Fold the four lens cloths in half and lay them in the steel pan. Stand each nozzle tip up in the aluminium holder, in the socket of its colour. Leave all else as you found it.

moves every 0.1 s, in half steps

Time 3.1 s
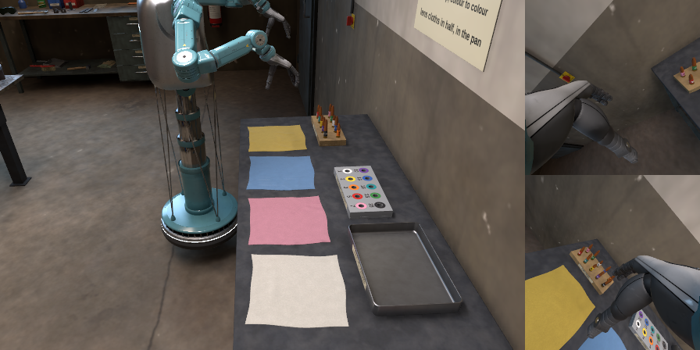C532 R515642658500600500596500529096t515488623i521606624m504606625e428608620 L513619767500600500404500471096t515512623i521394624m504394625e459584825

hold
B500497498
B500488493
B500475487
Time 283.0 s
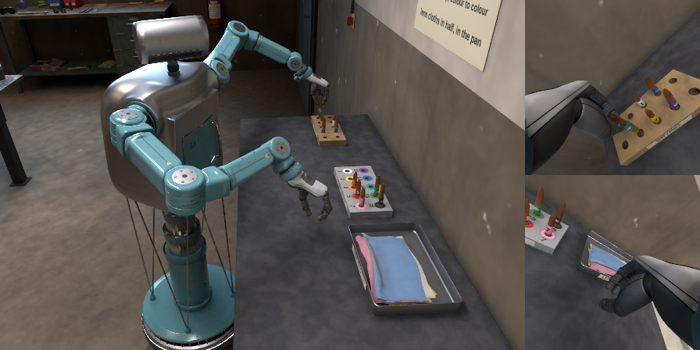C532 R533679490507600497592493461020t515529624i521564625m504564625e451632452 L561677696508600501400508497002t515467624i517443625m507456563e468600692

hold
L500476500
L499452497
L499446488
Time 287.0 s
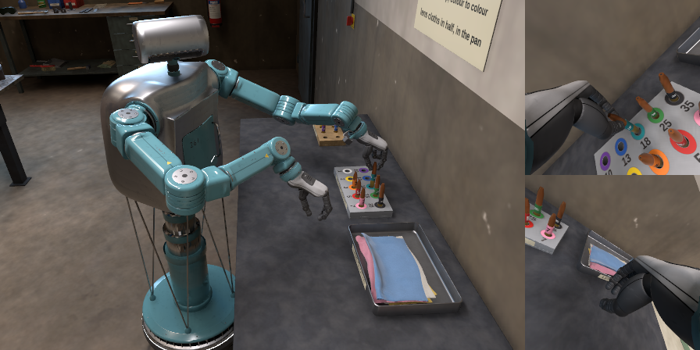C532 R533679490507600497592493461020t515529624i521564625m504564625e451632452 L592682558507600500400507504003t517466624i516443625m507455563e519652615

L497508501
L499512502
L499512502
L499514502
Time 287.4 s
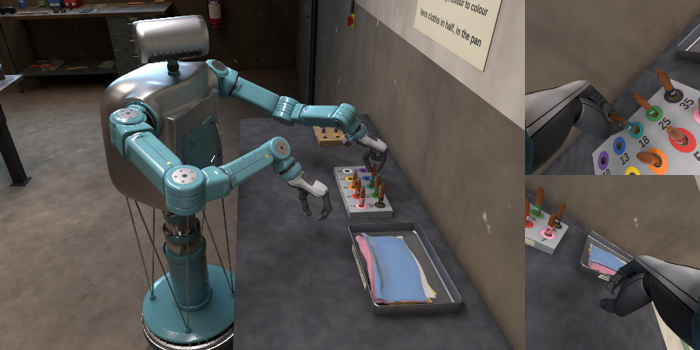C532 R533679490507600497592493461020t515529624i521564625m504564625e451632452 L592684559507600500400507504003t517466624i516443625m507455563e518653615

L500514500e503498504
L500514500e501498503
L500510500e500502500
L498508499t499486495
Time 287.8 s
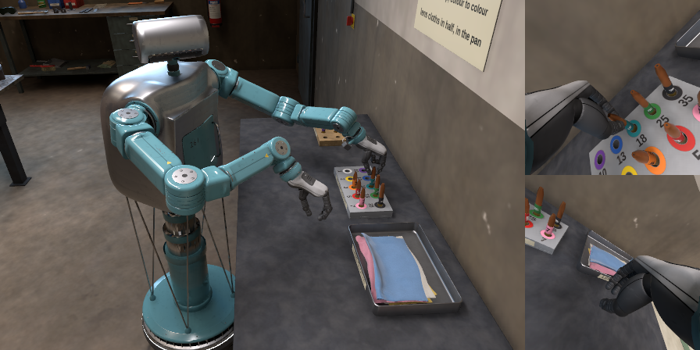C532 R533679490507600497592493461020t515529624i521564625m504564625e451632452 L591687559507600500400507504003t517466624i516443625m507455563e518653616

hold
hold
Lt500489497i502511496
Lt500496499i501504499
Lt500501500i500499500
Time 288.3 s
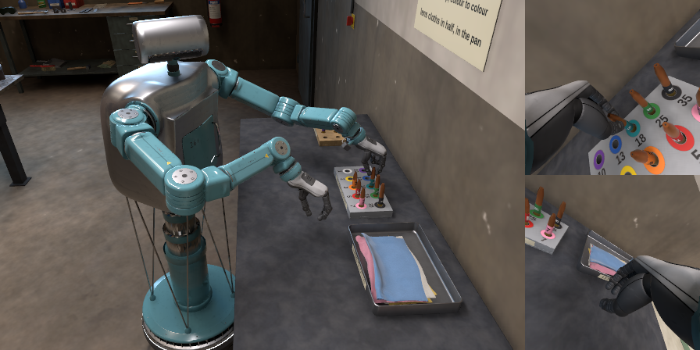C532 R533679490507600497592493461020t515529624i521564625m504564625e451632452 L591687559507600500400507504003t516467624i516442626m507455563e518654616

Lt500501500i500499500
Lt500502500i499498500
Lt500502500i499498500
Lt500506500i499493500m500500502
